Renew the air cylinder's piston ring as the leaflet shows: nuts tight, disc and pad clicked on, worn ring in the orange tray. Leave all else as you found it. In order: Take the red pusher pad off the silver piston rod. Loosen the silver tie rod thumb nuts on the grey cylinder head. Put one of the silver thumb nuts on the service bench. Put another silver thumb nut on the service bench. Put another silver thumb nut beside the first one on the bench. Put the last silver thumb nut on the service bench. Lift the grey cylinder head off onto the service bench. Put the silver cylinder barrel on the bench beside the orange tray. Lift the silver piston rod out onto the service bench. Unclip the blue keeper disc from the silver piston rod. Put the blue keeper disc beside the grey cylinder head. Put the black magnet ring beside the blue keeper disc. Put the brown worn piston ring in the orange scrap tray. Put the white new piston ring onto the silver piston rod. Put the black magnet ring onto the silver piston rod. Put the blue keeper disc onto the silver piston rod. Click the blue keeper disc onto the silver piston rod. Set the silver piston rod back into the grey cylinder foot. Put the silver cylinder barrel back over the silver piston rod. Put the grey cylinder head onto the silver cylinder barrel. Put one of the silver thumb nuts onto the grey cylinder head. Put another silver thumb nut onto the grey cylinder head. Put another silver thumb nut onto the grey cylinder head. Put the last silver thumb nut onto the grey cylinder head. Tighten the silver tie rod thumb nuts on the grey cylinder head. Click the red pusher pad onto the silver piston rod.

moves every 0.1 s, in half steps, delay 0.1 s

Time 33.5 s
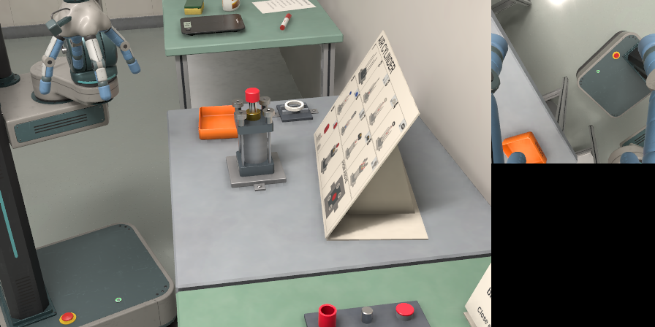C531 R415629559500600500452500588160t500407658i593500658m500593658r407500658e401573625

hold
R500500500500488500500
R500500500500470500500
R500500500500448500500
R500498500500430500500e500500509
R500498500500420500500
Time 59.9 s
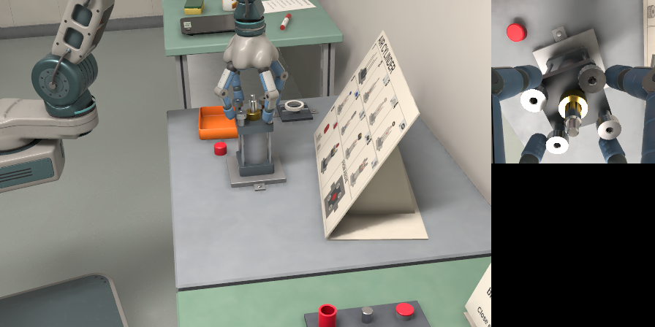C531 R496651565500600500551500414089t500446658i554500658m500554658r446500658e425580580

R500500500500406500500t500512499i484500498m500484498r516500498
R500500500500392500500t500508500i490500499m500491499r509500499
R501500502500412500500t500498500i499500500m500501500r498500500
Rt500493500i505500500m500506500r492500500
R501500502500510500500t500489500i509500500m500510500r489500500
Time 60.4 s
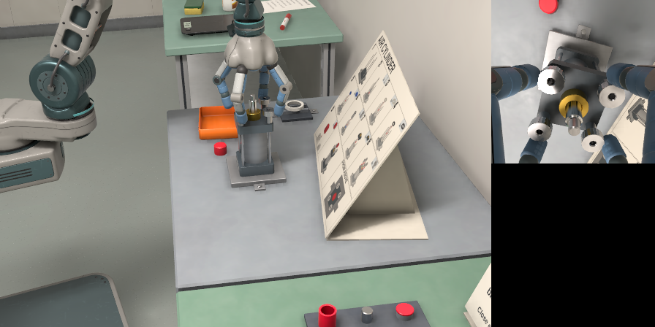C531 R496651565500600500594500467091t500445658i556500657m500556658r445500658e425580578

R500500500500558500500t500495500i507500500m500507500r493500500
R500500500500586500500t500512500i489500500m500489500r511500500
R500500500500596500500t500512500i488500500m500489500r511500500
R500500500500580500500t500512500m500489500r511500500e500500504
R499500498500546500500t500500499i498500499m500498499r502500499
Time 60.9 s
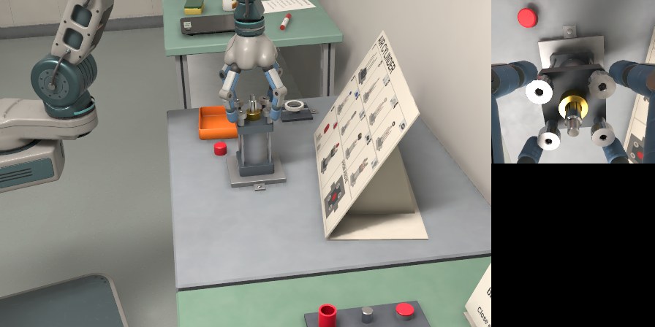C531 R496651566500600500567500426098t500442658i559500658m500560658r441500658e425580580

R499500498500494500500t500501499i495500499m500494499r505500499
R500500500500440500500t500512498i482500497m500482497r518500497
R500500500500406500500t500513499i483500498m500483498r517500498
R500500500500392500500t500508500i490500499m500491499r510500499
R500500500500414500500t500498500i500500499m500501500r499500500
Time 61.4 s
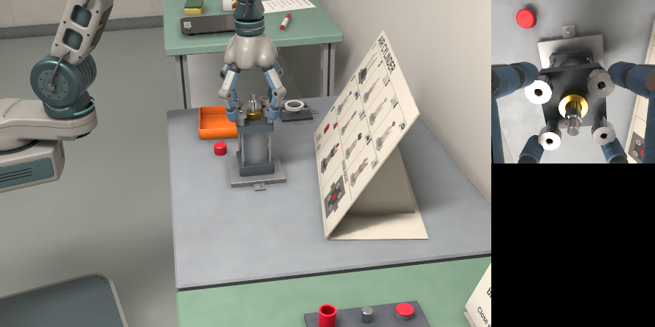C531 R496651565500600500578500437099t500441658i560500658m500559658r441500658e425580578

R501500502500458500500t500493500i506500500m500506500r493500500
R501500502500510500500t500489500i510500500m500510500r489500500
R501500502500558500500t500494500i507500500m500507500r493500500
R500500500500564500500m500502500
R500500500500536500500
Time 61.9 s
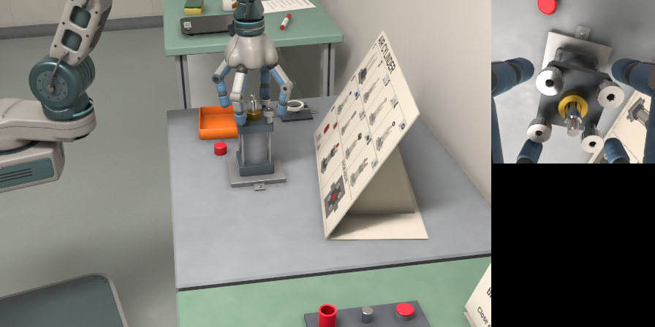C531 R496651566500600500588500453109t500436658i564500658m500564658r436500658e425580578

R499500498i499500500
Ri499500500
hold
R500500500500506500500t500506500i494500500m500495500r505500500
R500500500500540500500t500512500i488500500m500489500r511500500
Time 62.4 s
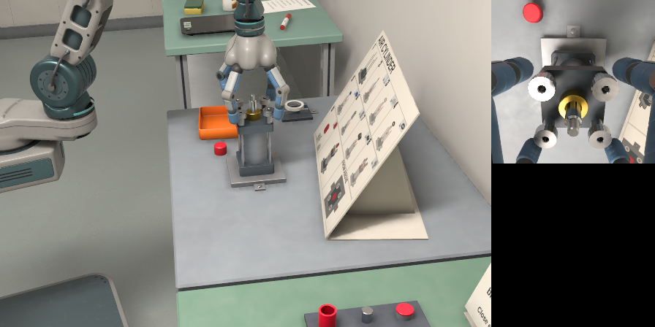C531 R496651566500600500580500440109t500435658i564500657m500564658r436500658e425580578

R500500500500572500500i488500500m500489500r511500500
R500498500500560500500t500500499i499500500m500500499r500500499
R500500500500522500500t500500499i497500499m500497499r503500499
R499500498500466500500t500509499i486500498m500486498r514500498
R500500500500420500500t500514498i481500497m500481497r519500497
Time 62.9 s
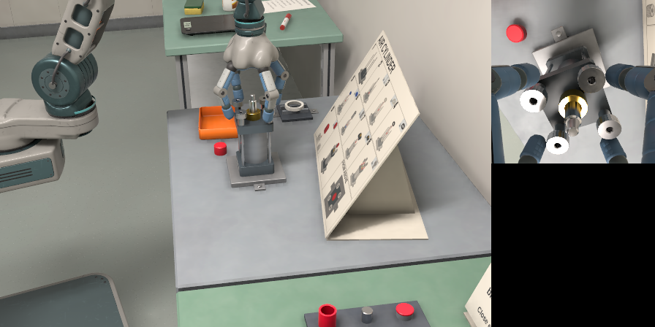C531 R496651566500600500552500415096t500442657i557500657m500557657r443500657e425580580

R500500500500398500500t500509500i488500499m500488499r512500499
R500500500500396500500t500503500i496500500m500497500r503500500
R501500502500434500500t500496500i503500500m500504500r496500500
R501500502500484500500t500491500i508500500m500508500r491500500
R498500501500536500500
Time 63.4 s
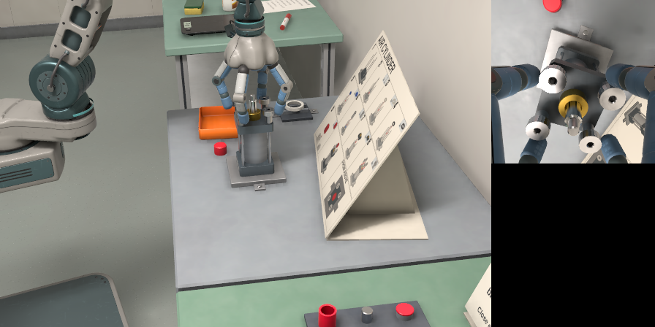C531 R496651566500600500595500470093t500443657i556500657m500556658r444500657e425580577

R500500500500574500500t500507500i493500500m500493500r507500500
R500500500500594500500t500512500i488500500m500488500r512500500
R500500500500592500500t500512500
R500500500500562500500t500501500i498500500m500497500r503500500
R499500498500522500500t500502499i493500499m500492499r507500499
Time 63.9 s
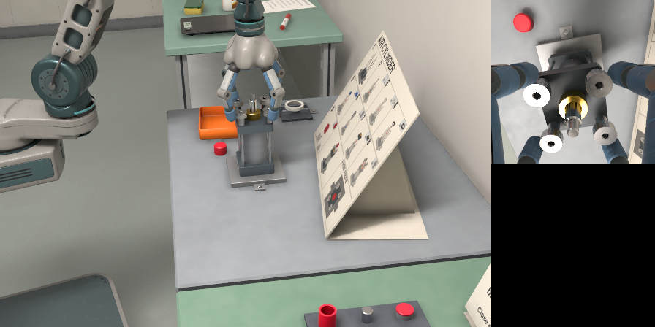C531 R496651566500600500561500421095t500444658i558500658m500558658r442500658e425580580

R499500498500466500500t500512498i482500497m500481497r518500497e497500488
R500500500500422500500t500515498i479500496m500479496r521500496
R500500500500398500500t500511499i485500498m500486498r514500498
R502500504500394500500t500504500i494500500m500496500r504500500
R502500504500432500500t500496500i502500500m500504500r494500500
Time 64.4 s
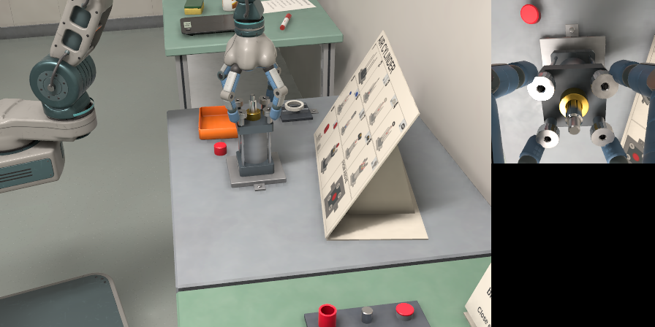C531 R496651565500600500583500444099t500441658i561500658m500559658r443500658e425580578

R500500500500482500500t500491500i508500500m500508500r491500500
R498500501500536500500t500491500i510500500m500510500r489500500
R500500500500574500500t500507500i493500500m500493500r507500500
R500500500500592500500t500512500i489500500m500489500r511500500
R499500498500592500500t500512500m500495500
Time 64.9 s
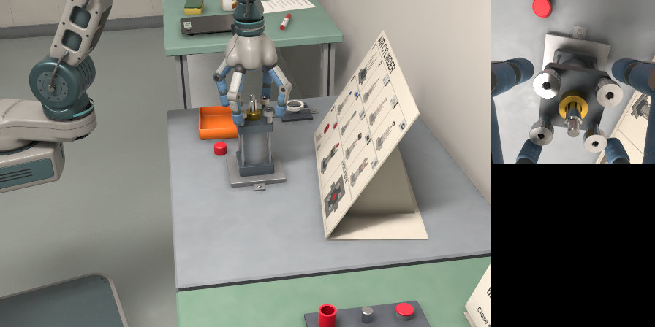C531 R496651566500600500584500446106t500437658i563500658m500562658r437500658e425580578

R499500498500564500500t500501499i498500499m500498499r502500499
R502500499500524500500t500502499i492500499m500493499r505500499
R501500497500466500500t500511498i483500497m500481497r516500497
R500500500500420500500t500515498i479500497m500478497r520500497
R498500501500398500500t500510499i487500498m500487498r514500498
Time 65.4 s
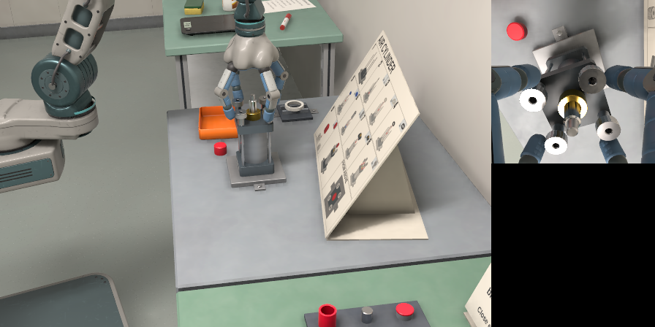C531 R496651565500600500560500420090t500445657i553500657m500554657r445500657e425581579

R498500501500396500500t500503500i495500500m500497500r504500500
R500500500500432500500t500496500i503500500m500504500r496500500
R500500500500482500500t500491500i508500500m500508500r491500500
R500500500500536500500i510500500m500509500
R501500502500574500500t500508500i493500500m500493500r507500500
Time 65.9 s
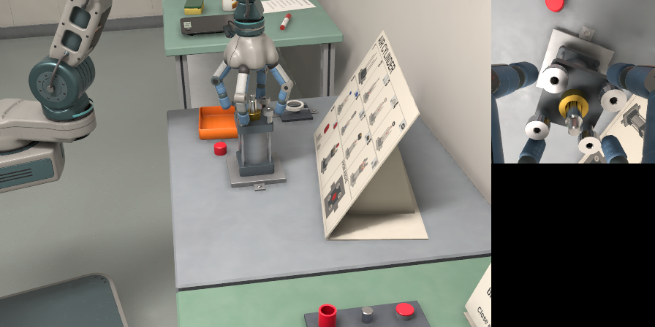C531 R496651565500600500595500469101t500439657i559500658m500560658r440500658e425580577

R501500502500592500500t500513500i489500500m500488500r512500500
R500500500500592500500
R500500500500564500500t500501500i498500500m500497500r503500500
R501500497500524500500t500502500i493500499m500492499r507500499
R499500498500466500500t500512498i482500497m500482497r518500497
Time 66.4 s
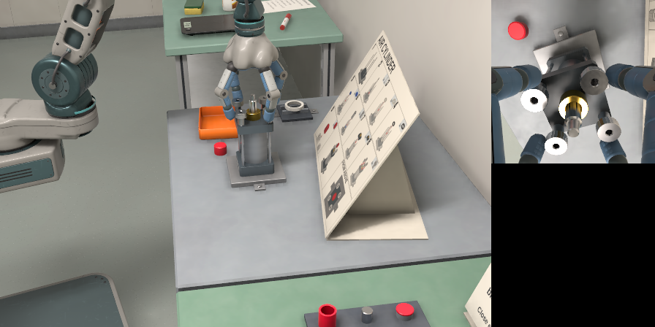C531 R496651566500600500553500415090t500446657i555500658m500555658r446500658e425581580

R499500498500420500500t500515498i479500496m500479496r521500496
R500500500500396500500t500511499i486500498m500486498r514500498
R501500502500394500500t500503500i494500500m500496500r504500500e498500481
R502500504500432500500t500496500i502500500m500504500r494500500
R501500502500482500500t500491500i508500500m500508500r491500500
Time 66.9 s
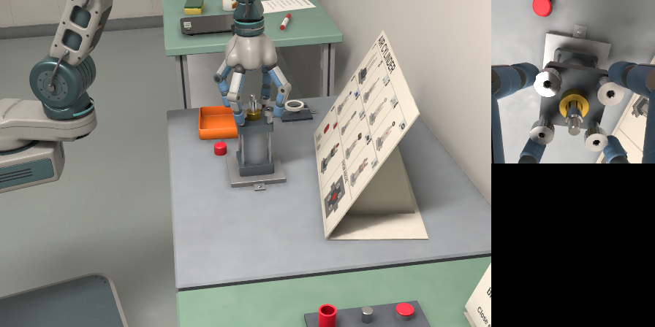C531 R496651565500600500592500461093t500445658i557500658m500556658r445500658e425580577

R500500500500536500500t500491500i510500500m500510500r489500500
R500500500500574500500t500507500i493500500m500493500r507500500
R500500500500594500500t500512500i489500500m500489500r511500500
R498500501500592500500
R499500498500564500500t500501499i498500499m500498499r502500499
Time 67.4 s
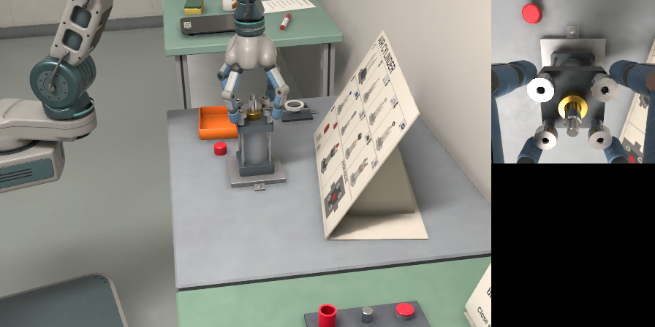C531 R496651566500600500573500432100t500441658i560500658m500560658r440500658e425580579

R499500498500522500500t500502499i494500499m500492499r507500499
R501500497500466500500t500512498i483500497m500482497r517500497
R500500500500420500500t500516498i479500496m500479496r521500496
R500498500500398500500t500511499i486500498m500486498r514500498
R501500502500396500500t500504500i494500500m500496500r504500500
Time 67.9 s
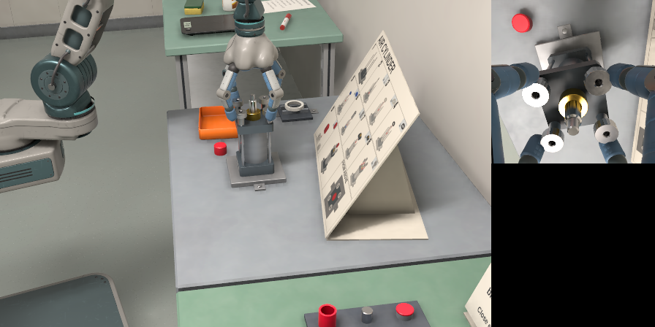C531 R496651565500600500571500430096t500441657i559500658m500557658r443500657e425580579

R502500504500432500500t500496500i502500500m500504500r495500500
R501500502500482500500t500491500i508500500m500508500r491500500
R498500501500536500500t500491500i510500500m500510500r490500500
R500500500500574500500t500507500i493500500m500493500r507500500
R500500500500594500500t500512500i488500500m500488500r512500500
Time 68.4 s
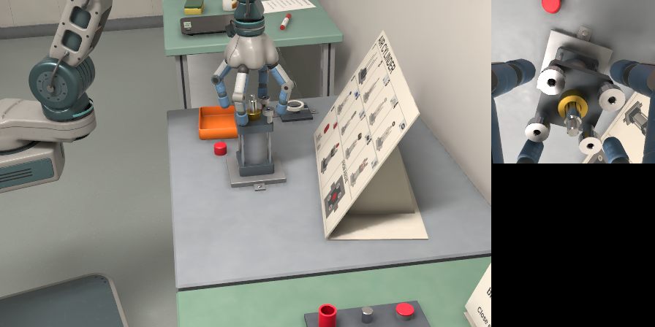C531 R496651566500600500592500460107t500437657i563500658m500562658r438500657e425580578

R499500498500592500500t500512500r506500500
R499500498500564500500t500501500i498500500m500498500r502500500
R499500498500522500500t500502499i493500499m500493499r507500499
R500500500500466500500t500511498i483500497m500483497r519500497
R500500500500420500500t500515497i480500496m500480496r522500496
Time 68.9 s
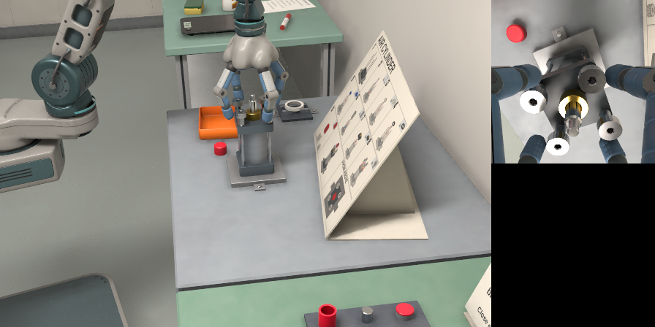C531 R496651565500600500552500415092t500444658i555500658m500555658r444500658e425581580

R500500500500396500500t500510499i486500498m500487498r514500498
R501500502500396500500t500503500i494500500m500496500r504500500
R502500504500434500500t500495500i502500500m500504500r495500500
R501500502500482500500t500489500i510500500m500510500r488500500
R499500498500536500500t500491500
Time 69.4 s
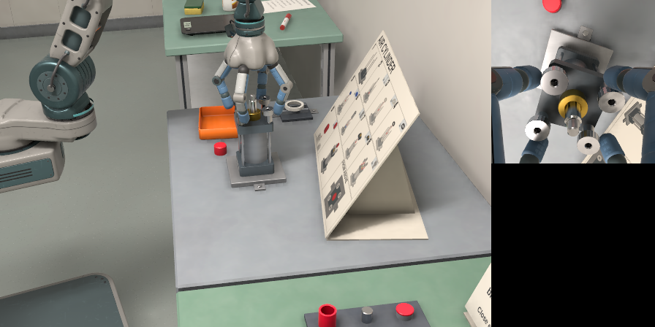C531 R496651566500600500595500470090t500444657i554500658m500554657r446500657e425580578

R499500498500568500500i505500500m500505500r495500500
R500500500500554500500
hold
R499500498500504500500
hold
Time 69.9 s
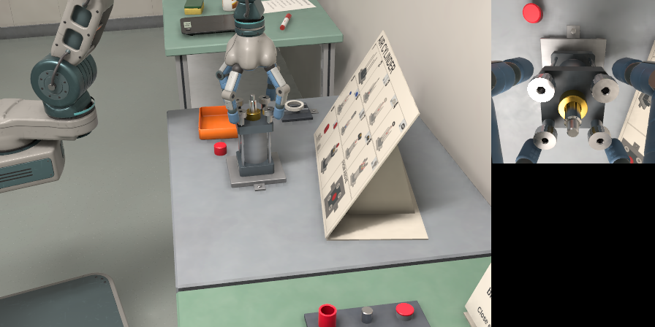C531 R496651566500600500580500440109t500436657i564500658m500564658r436500657e425580579

hold
R500500500500540500500t500513500i489500500m500488500r512500500e499500498
R500500500500574500500i488500500
R500500500500562500500t500512500i488500500m500488500r512500500
R500500500500522500500t500500501i500500499m500499500r501500500
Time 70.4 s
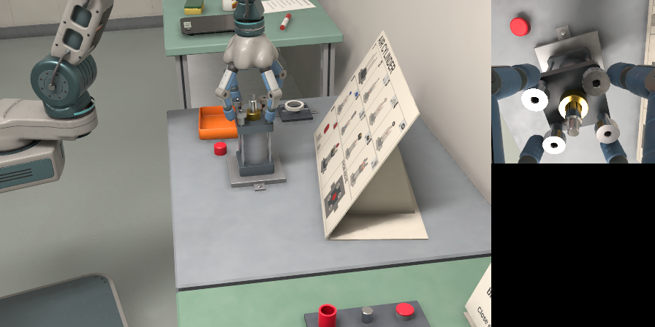C531 R496651566500600500556500417090t500446657i556500658m500555658r445500658e425580579

R500500500500466500500t500501499i496500499m500496499r504500499
R499498498500420500500t500503499i494500499m500493499r506500499
R500500500500398500500t500503499i495500499m500495499r505500499
R499500498500398500500t500500501i501500500m500499500r501500500
R501500497500436500500t500495500i506500500m500504500r496500500
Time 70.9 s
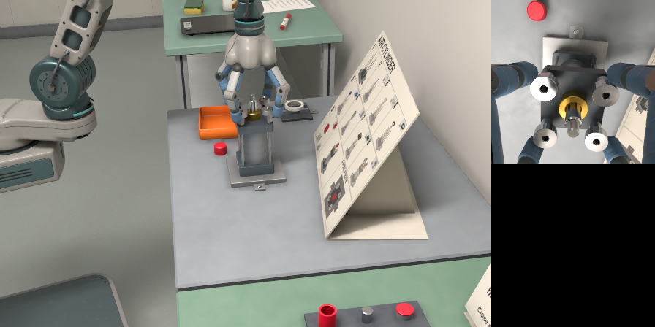C531 R496651566500600500589500453096t500442657i556500657m500558658r442500657e425580578

R502500499500484500500t500492500i509500500m500508500r491500500
R500500500500536500500r492500500
R500500500500574500500t500507500i493500500m500493500r507500500
R499500503500592500500t500512500i488500500m500488500r512500500
R499500503500592500500t500512500i488500500r512500500
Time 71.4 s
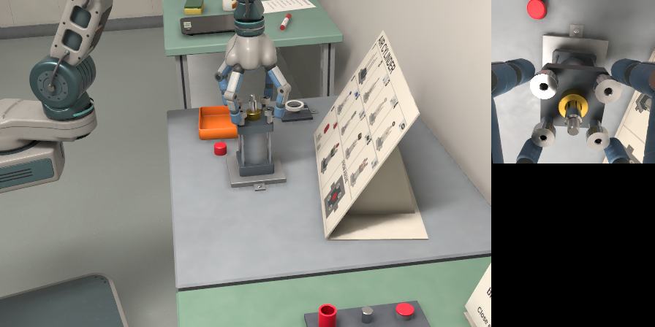C531 R496651565500600500579500439103t500439657i561500657m500561658r439500658e425580578

R500500500500564500500t500501500i499500500m500497500r501500500
R500502500500522500500t500502500i495500500m500492499r504500500
R500500500500466500500t500504499i489500498m500489498r510500498
R500500500500420500500t500515497i479500496m500479496r521500496
R501500502500396500500t500511499i484500498m500486498r514500498
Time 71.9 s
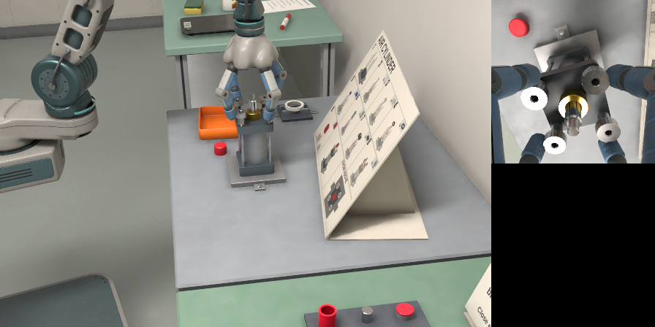C531 R496651565500600500564500423092t500443657i558500657m500554657r446500657e425580580

R503500507500392500500t500504500i491500500m500498500r502500500
R499500512500426500500t500496500i498500500m500507500r491500500
R496500506500476500500t500491500i503500500m500509500r488500500
R500500500500532500500t500491500m500510500r487500500
R502500499500566500500m500505500r494500500
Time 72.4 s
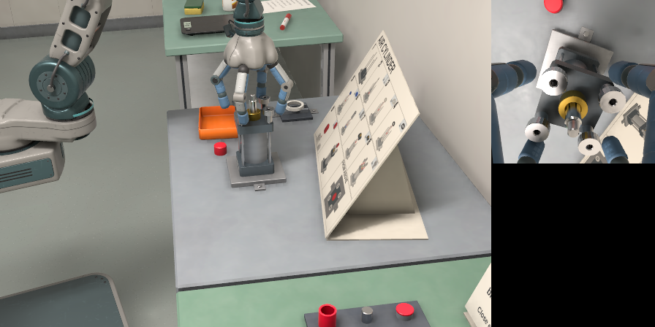C531 R496651566500600500594500466104t500438657i561500658m500561658r439500658e425580578

R500500500500552500500t500499500r499500500
R499500498500522500500
hold
hold
hold
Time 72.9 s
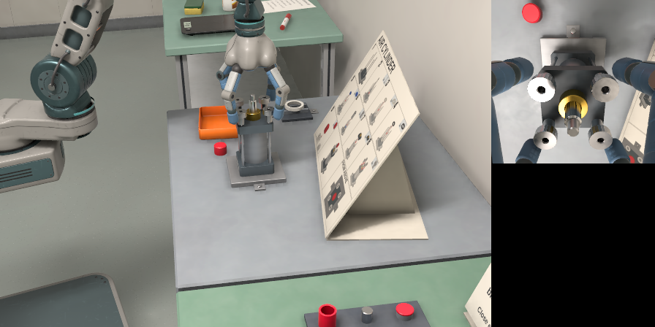C531 R496651565500600500579500439109t500436657i564500658m500564658r435500658e425581579

R500480500
R500464500500498500500t500504500i497500500m500497500r504500500
R498466501500494500500t500506500i492500500m500492500r508500500
R498478501500490500500t500505500i496500500m500496500r504500500
R500484500500486500500t500505500i496500500m500495500r505500500
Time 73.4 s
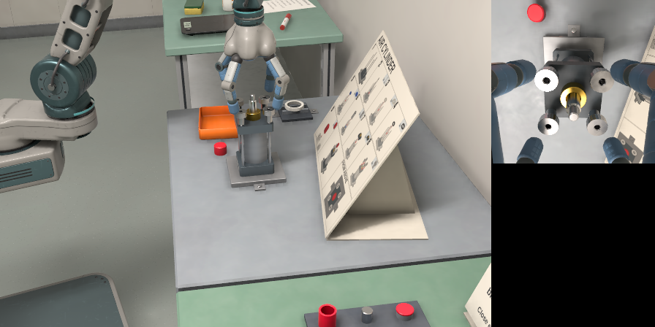C531 R496645566500600500581500442101t500440657i560500658m500560658r440500658e425580579

R500484500500486500500t500504500i495500500m500495500r505500500
R500484500500486500500t500511499i484500498m500484498r516500498
R500484500500484500500t500505500i495500500m500495500r505500500
R500486500500484500500t500505500i495500500m500495500r505500500
R496486497500486500500t500504500i494500500m500494500r505500500
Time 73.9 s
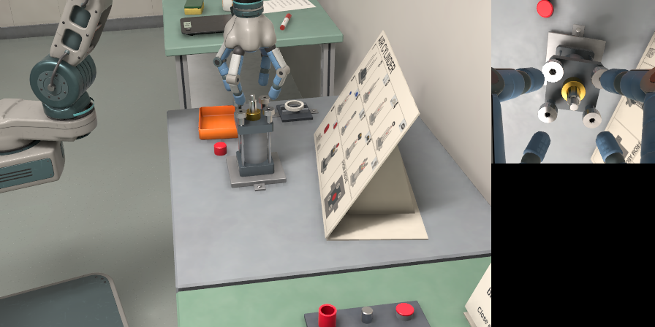C531 R496641565501600500588499453081t500449657i550500657m500549657r450500657e425580578

R496490495501486502500t500511498i483500497m500483497r516500497
R495492494500486500500t500505500i495500500m500495500r505500500
R493494490500486500500t500504501i497500501m500497501r504500501
R490494489500484500500t500502501i498500501m500498501r502500501
R492496488500484500500t500504501m500497501r503500501
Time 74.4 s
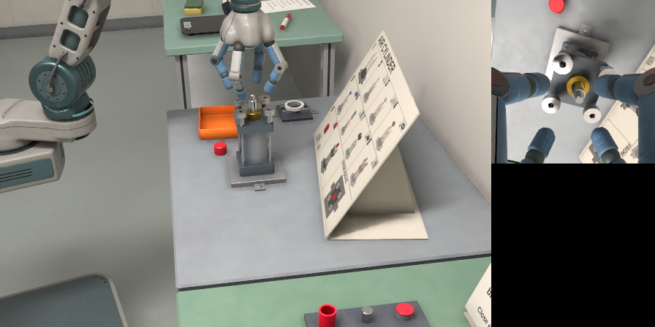C531 R494638564500600500594500465066t500456657i542500657m500541657r458500657e424580577

R492498488498486501500t500505500i495500500m500495500r504500500
R489500487498486501500t500505500i495500500m500496500r504500500
R489500486500484500500t500510500i495500500m500495500r505500500
R488502484500484500500t500505500i495500500m500495500
R488504484500484500500t500505500i495500500m500495500r509500500
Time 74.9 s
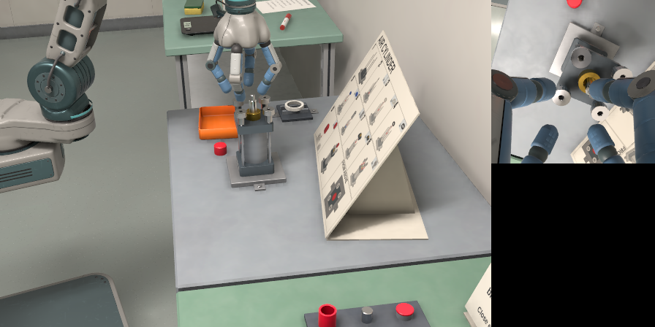C531 R492638560500600500598500479050t500466658i535500657m500535657r464500657e421579575

R489506487500482500500t500505500i495500500m500495500r504500500e491496486
R492508488500482500500i495500500m500495500r505500500e491498486
R496520491500486500500t500503500i498500500m500498500e497498493
R497530499500492500500t500506498i491500497m500491497r510500497e498500496
R499542503498496501500t500501500i498500500m500498500r502500500
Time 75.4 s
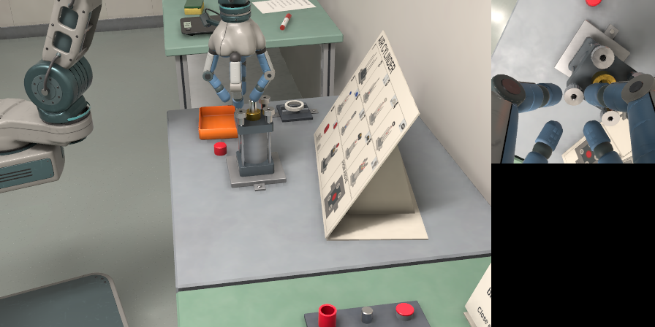C531 R490642557500600500600500494038t500472657i529500657m500529657r471500657e419578573

R500546500t500505498i492500497m500492497r507500497
R500536500500500500500t500501501i500500501m500499501r500500501
R500522500t500504498i495500498m500495498r505500498
R500510500t500502501i500500502m500500502r500500502
R500504500t500503501i499500502m500499502r501500502
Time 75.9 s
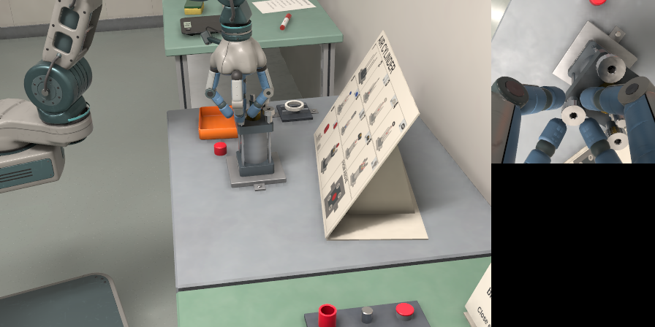C531 R490650557500600500600500495026t500477656i523500656m500522656r477500656e419578573

Ri499500502m500499502r501500502
R500500500t500504501i497500501m500497501r503500501
Rt500501499i498500499m500498499r502500499
Rt500509496i487500494m500487494r513500494
Rt500515492i477500488m500477488r523500488
R500498500500496500500t500518490i473500484m500473484r527500484
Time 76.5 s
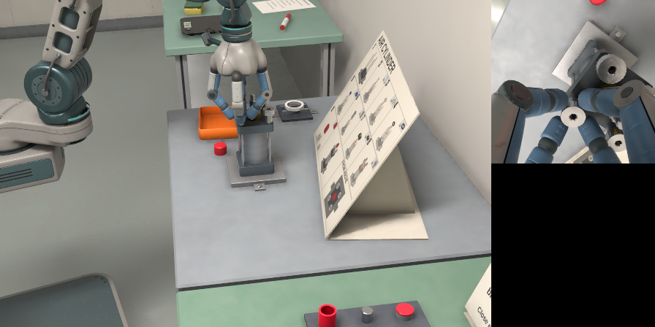C531 R490651557500600500600500495020t500480657i520500657m500520657r480500657e419578573

R500498500500492500500t500518490i473500484m500473484r526500484
R500496500500486500500r526500484
R500496500500478500500
R500494500500476500500
R500492500500476500500
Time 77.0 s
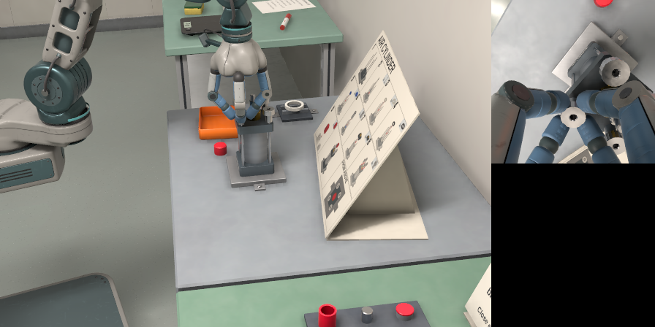C531 R490651557500600500600500504017t500482656i518500656m500519657r482500656e419578572

R500492500500476500500
R500496500500480500500
R500494500500482500500
R498486501500480500500
R497480499500482500500
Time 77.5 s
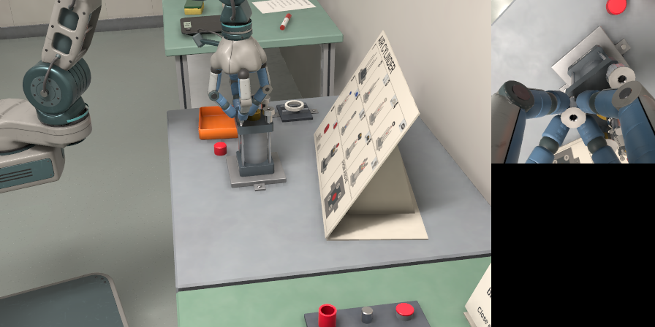C531 R490649557500600500597500523017t500482656i518500656m500518657r482500656e419578572

R499474498500488500500
R493478499500492500500
R482486500500492500500
R460500499500488500500
R435518498500482500500
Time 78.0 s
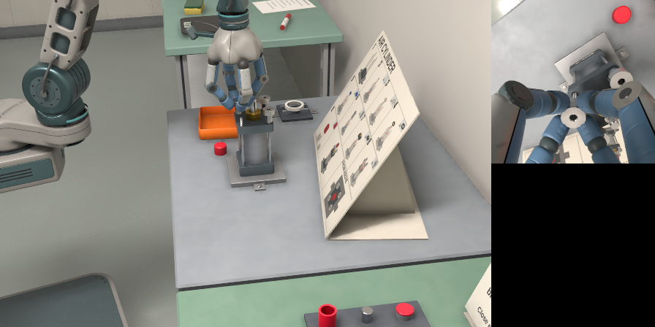C531 R488644557500600500594500534017t500482656i518500656m500518657r482500656e417578571

R419540497500478500500
R418558495501476502500
R435576498501474502500
R460590499500476500500
R480600501500476500500
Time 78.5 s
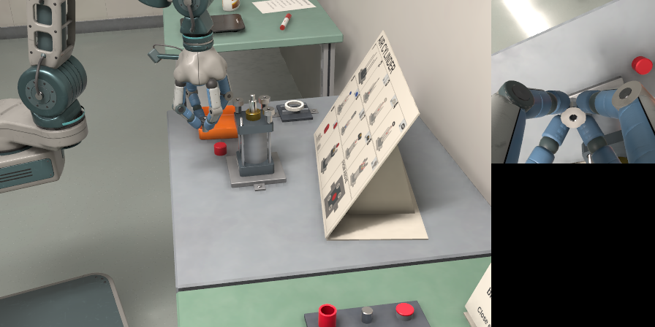C531 R470657557500600500585500552017t500482656i518500656m500518657r482500656e401573571

R494602501498476501500
R498592501498482501500t500516491m500473483r526500484
R500572500500490500500
R499548498
R501526497
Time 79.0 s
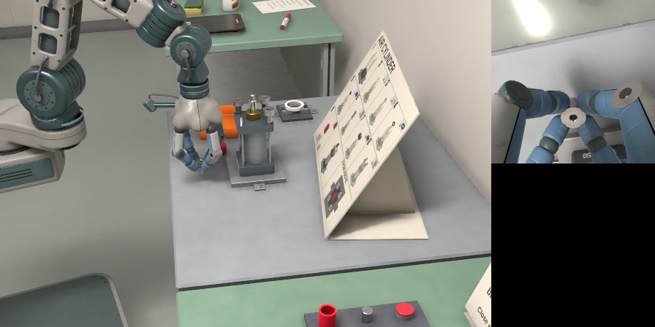C531 R467681557500600500575500567017t500482656i518500656m500518656r482500656e409575569

R500514500t500508496i486500493m500485493r514500493
R500506500t500501500i501500500m500500501r499500500
Rt500498500i502500500m500502500r498500500
Rt500496500i504500500m500504500r496500500
Rt500496500i504500500m500504499r496500500
